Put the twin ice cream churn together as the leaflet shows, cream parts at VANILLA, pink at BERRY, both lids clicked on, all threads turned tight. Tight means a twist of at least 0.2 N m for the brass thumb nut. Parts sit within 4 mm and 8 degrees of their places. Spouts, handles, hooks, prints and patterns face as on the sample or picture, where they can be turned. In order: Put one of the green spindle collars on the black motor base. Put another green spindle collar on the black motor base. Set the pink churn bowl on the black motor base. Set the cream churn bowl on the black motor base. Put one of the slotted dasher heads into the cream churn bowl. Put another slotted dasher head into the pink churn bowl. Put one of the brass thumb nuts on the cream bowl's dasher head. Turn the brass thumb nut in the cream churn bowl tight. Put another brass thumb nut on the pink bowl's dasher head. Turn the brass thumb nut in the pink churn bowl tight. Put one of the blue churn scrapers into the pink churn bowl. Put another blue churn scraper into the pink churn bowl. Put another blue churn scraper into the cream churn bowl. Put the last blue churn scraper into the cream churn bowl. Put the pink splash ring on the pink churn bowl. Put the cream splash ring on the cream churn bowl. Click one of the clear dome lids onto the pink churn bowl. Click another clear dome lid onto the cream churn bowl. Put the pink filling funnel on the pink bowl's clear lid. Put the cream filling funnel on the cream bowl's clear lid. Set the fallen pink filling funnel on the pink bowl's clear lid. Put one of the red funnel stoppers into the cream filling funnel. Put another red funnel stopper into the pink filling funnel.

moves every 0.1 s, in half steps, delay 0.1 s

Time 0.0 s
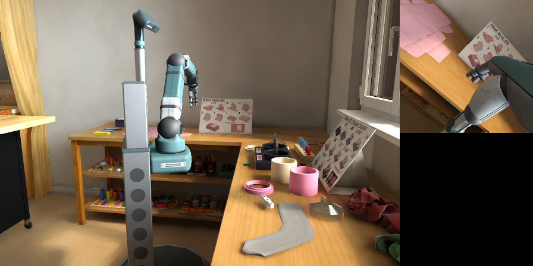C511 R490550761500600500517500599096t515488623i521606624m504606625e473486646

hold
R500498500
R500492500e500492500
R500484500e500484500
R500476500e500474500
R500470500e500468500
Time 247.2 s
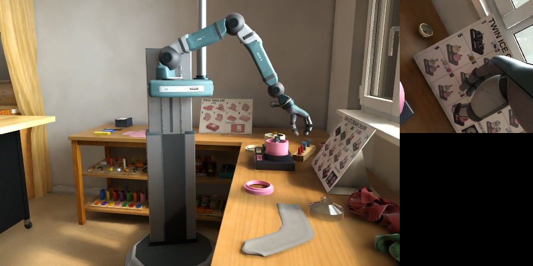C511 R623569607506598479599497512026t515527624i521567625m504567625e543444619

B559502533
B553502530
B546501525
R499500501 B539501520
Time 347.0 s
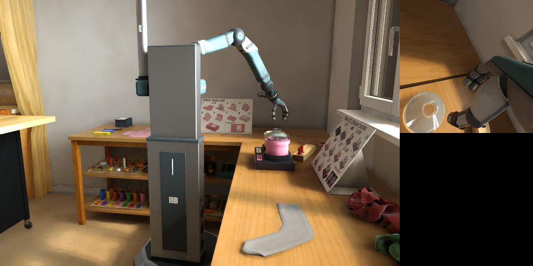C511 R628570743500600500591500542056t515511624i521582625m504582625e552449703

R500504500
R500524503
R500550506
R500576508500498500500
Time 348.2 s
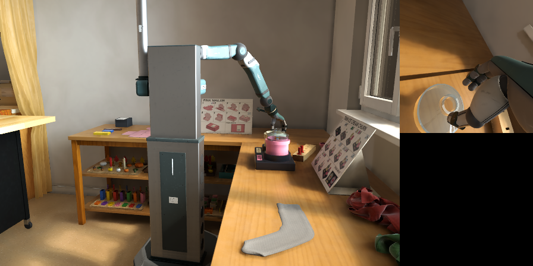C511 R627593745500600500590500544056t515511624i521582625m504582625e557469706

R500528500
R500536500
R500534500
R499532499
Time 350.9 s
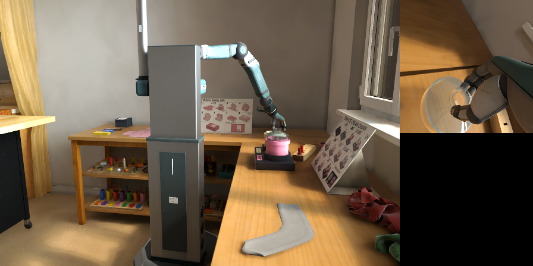C511 R626588740501600500591499541032t515523624i521570625m504569625e556462704

R486416426499512501500
R483424417499512501500
R478430410499514501500
R477438403499516501500
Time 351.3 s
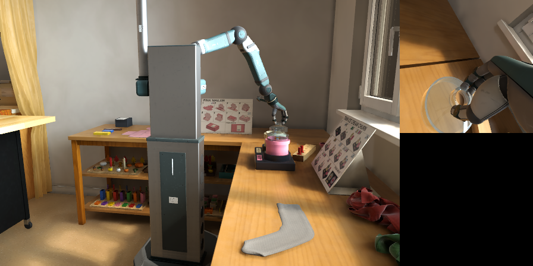C511 R623571723500600500594500533032t515523624i521570625m503569625e553444695

R475446402499516501500
R472454399499518501500
R468458395500520500500
R465466393500520500500
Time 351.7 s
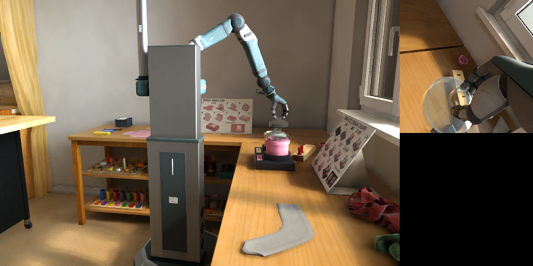C511 R617561702501600500598499520032t515523624i521570625m503569625e548431684

R462476393499520501500
R462488393499520501500
R461498397499520501500
R464508414499518501500
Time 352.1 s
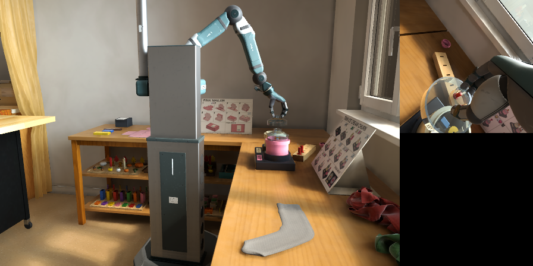C511 R609558681500600500600500505032t515523624i520570625m503569625e545424673

R474514436500514500500
R485512465
hold
R498500496499500501500
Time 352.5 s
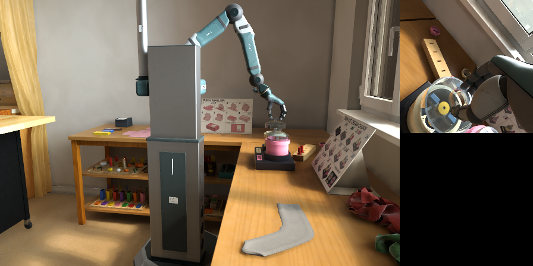C511 R605560672500600500600500499032t515523624i520570625m503569625e545425669

R500498497
hold
R501502499
R501512499501502499500
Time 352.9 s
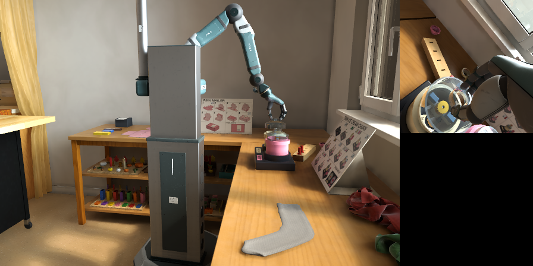C511 R605560672500600500600500499032t515523624i520570625m503569625e545425669

R500524497503504497500t501525493
R499526499503504497500
R499524499
R500518500
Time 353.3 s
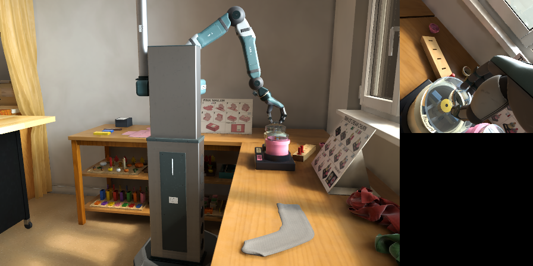C511 R605565672501600501600499497032t515523624i520570625m503569625e548429668

R500516500
R500510500
hold
hold
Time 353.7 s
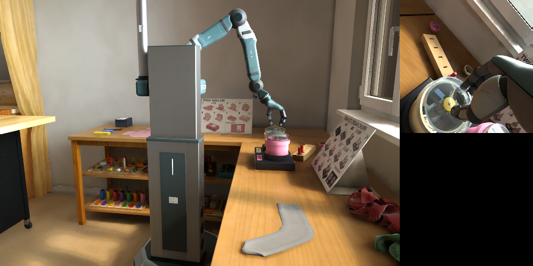C511 R605567672501600501600499497032t515523624i520570625m503569625e550431668

R500504500
R500510500
R500514500
R500518500
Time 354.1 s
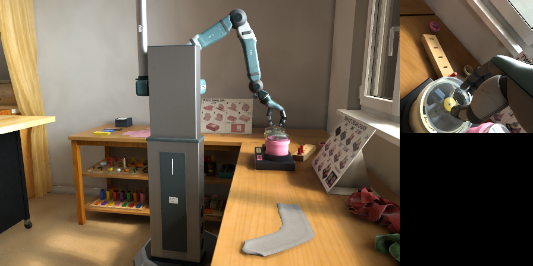C511 R605568672502600501600498497032t515522624i520570625m503568625e550431669

R499524499
R499528499500502503500t502526492m501491498
R497532500
R497534500500500503500
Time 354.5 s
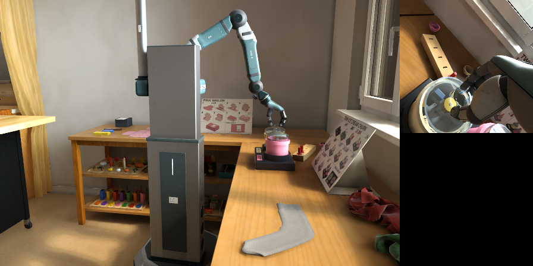C511 R606568672503600502600498496032t515521624i521568624m504567623e551432668

R497536500
hold
hold
R496518502t502521495i500489497m500494499
R496502502t500507499i500496499m500498500
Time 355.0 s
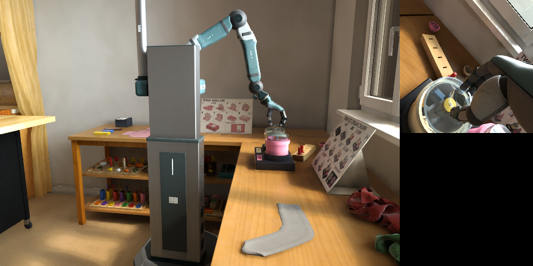C511 R606568672502600501600498497032t515520624i521568624m504567623e551432668

R497494503t500499500i500501500m500501500
R500488508500498503500t500496500i500503500m500503500
R510476528500494500500t500495500i500504500m500505499
R521472548500490500500t500490500i500512501m500513501
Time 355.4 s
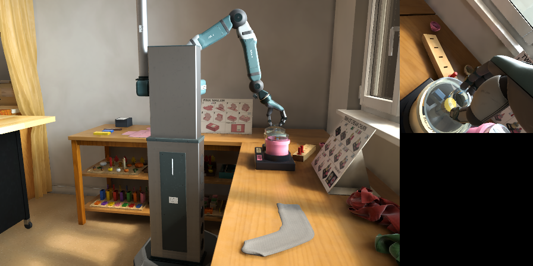C511 R606567673501600502600499498037t515517624i521570624m504569624e549430670

R532490572500484500500t500493500
R539512589500480500500t500496500
R540530596500480500500
R540538596500482500500t500501500
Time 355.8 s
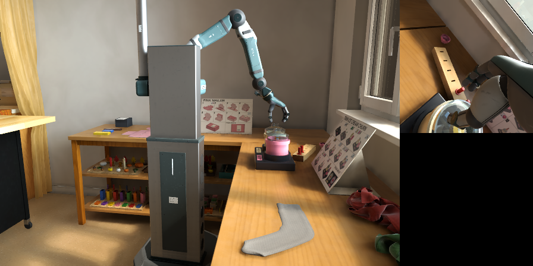C511 R613566689500600501600499510056t515510624i521581625m504581625e551434679

R539544594500482500500m500501500
R539548591500482500500
R537550590500484500500
R537550590501484499500
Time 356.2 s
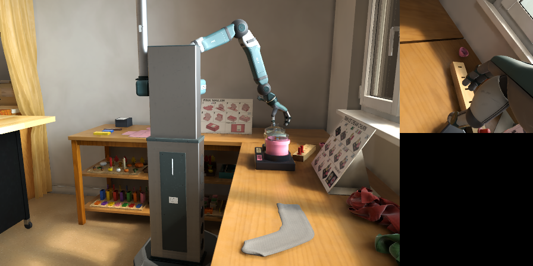C511 R621576708499600501597500523056t515511624i521582625m504582625e556446689

R537550590501486499500
R537550590500486500500
R537550590500486500500
R539548591501486499500
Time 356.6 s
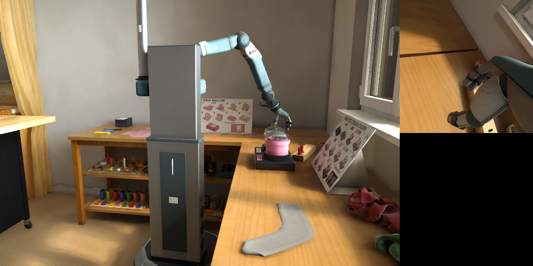C511 R629586727499600500594501533056t515511624i521582625m504582625e558462699

R539546591501488499500
R536542586501488499500
R529534572501490499500
R524522554501494499500
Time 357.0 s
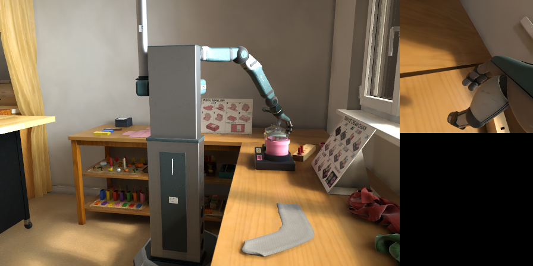C511 R637596746499600500591501542056t515511624i521582625m504582625e558481706

R514510529501496499500
hold
hold
hold
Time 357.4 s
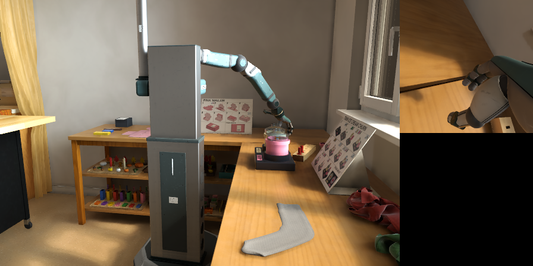C511 R639598751500600500590500544056t515511624i521582625m504582625e557485707

B503500497
B511500489
R500502500500500500500 B523500477
B536499464
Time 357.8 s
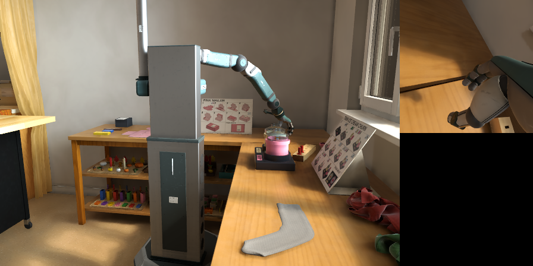C511 R642598750500600500591500542056t515511624i521582625m504582625e560485709

R501504501 B547498454
R503502500 B555497446
B560497441
B563496438
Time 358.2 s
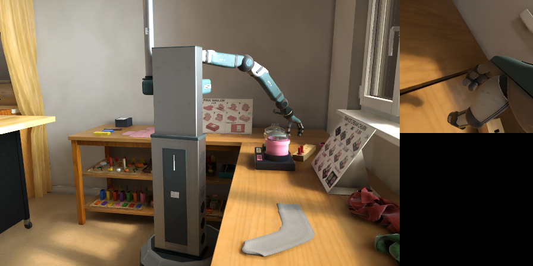C511 R661598745500600500596500528056t515511624i521582625m504582625e574485716

R500500500 B565496437
B564496438
B560497443
B553497448
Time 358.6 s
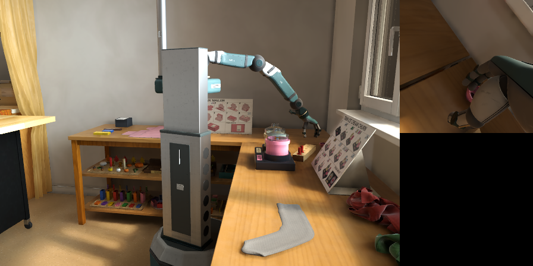C511 R683598735500600500600500510056t515511624i521582625m504582625e593485723

B544498457
B533499467
B522499479
R497498500 B510499490
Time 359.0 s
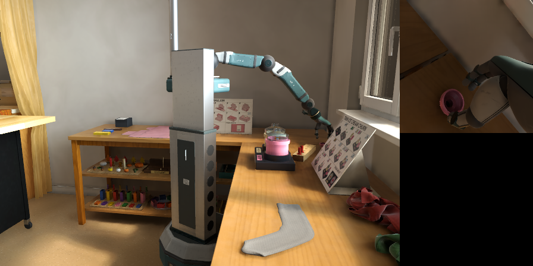C511 R697598727500600500600500498056t515511624i521582625m504582625e604485725

R499498501
hold
hold
hold
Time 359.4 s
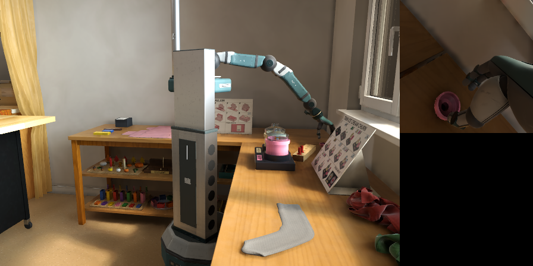C511 R697598727500600500600500497056t515511624i521582625m504582625e604485725

R499514501t500496500i500505500m500505500 B500500500
R497528503t500491500i500510500m500509500
R497536503
R497536503
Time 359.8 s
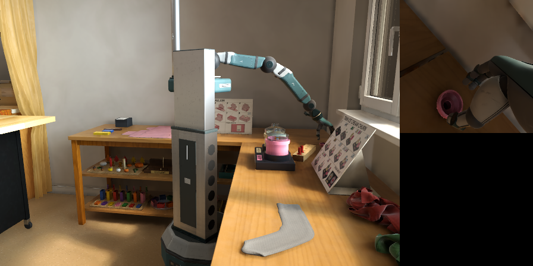C511 R697602727500600500600500497067t515506624i521588626m504588625e604490726

R499534501
R499528501
R500516500
hold
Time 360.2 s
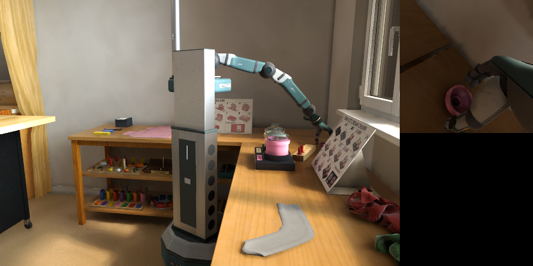C511 R697608727500600500600500497074t515503624i521591625m504591625e603497726

hold
hold
Rt500507500i500496500m500495500
hold
Rt500507500i500495500m500495500
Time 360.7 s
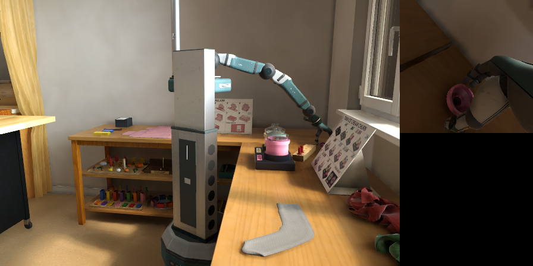C511 R697609727500600500600500497069t515505624i521590625m504589625e603497726

Rt500505500i500495500m500495500
Rt500505500i500495500m500495500
Rt500504500i500495500m500495500
Rt500504500i500495500m500495500
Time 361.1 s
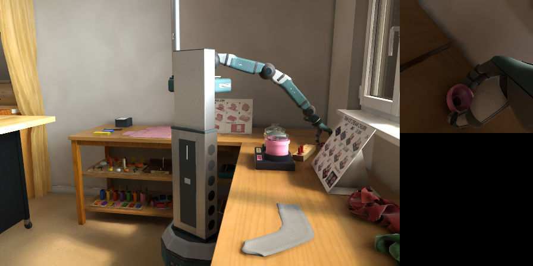C511 R697609727500600500600500497056t515512624i521584625m504583625e603497726

Rt500504500i500495500m500495500
Rt500504500i500495500m500495500
Rt500499500i500495500m500500501
Rt500503500i500499500
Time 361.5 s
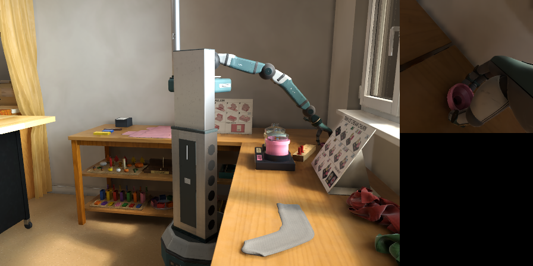C511 R697609727500600500600500497049t515514624i521578626m504578625e603497726

Rt501508499i500496499m500499499
Rt501515499i500494499m500496499
Ri500492499
R497486497t501514498i500491499m500495499
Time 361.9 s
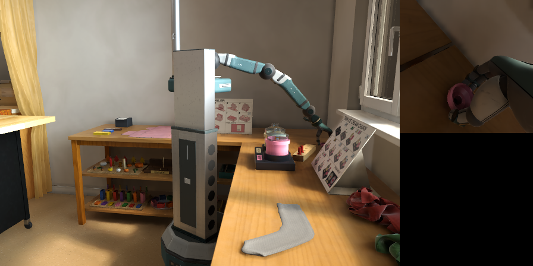C511 R697609727500600500600500497047t515516624i521578625m504579625e603497726

R491464492m500494499
R479442478500502500500i499490499
R460432461500506500500
R445430448500510500500
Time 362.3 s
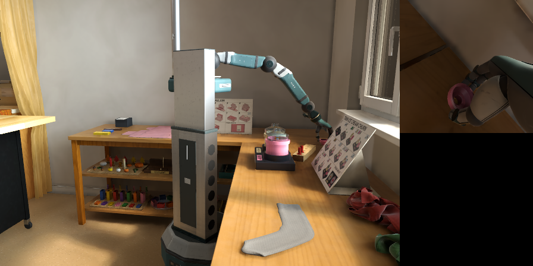C511 R692598723500600500600500495047t515516624i521578625m504578625e604480723

R436436440500512500500
R433442437500512503500
R430446434500512503500
R430448431499514501500
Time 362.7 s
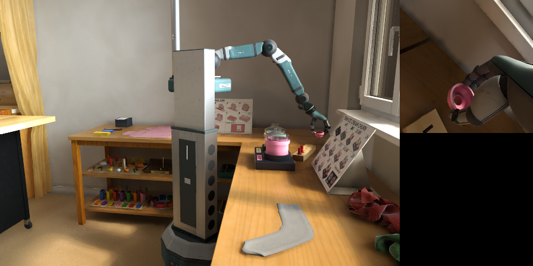C511 R678585710501600500599499486047t515516624i521578625m504578625e601459717

R428452430500514500500
R427454429500516503500
R427456429500516503500
R428458427500516503500
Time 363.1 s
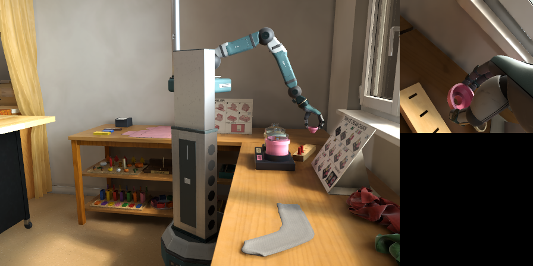C511 R663575695500600500597500475047t515516624i521578625m504578625e594445709

R427460426500518500500
R425460425500518500500
R424462426499518501500
R424464426500520503500
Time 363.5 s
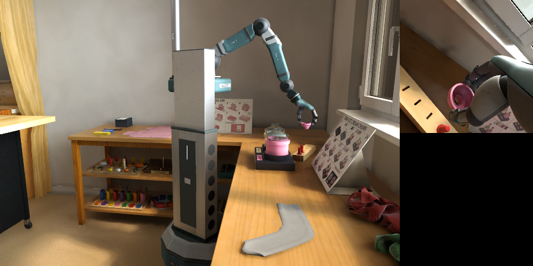C511 R648567680501600500593499463047t515516624i521578625m504578625e585434701

R425466425501522501500
R425468425500522500500
R422468425500522500500
R422470425499522501500
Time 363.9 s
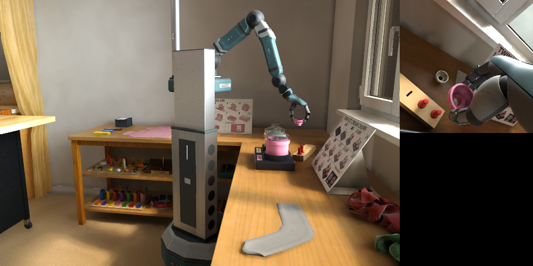C511 R632559665501600500585500448047t515516624i521578625m504578625e575426694

R421474423499522501500
R421478423499524501500
R421480423501524501500
R421484423501524501500t500514498i500491499m501496499
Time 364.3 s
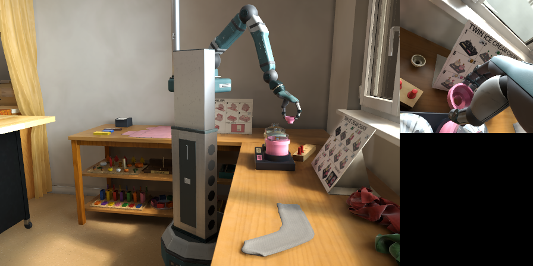C511 R616554649500600501575500434047t515516624i521578625m504578625e565421688

R420490422499524501500
R428500430499522501500
R443508446500516500500
R464510465500510500500
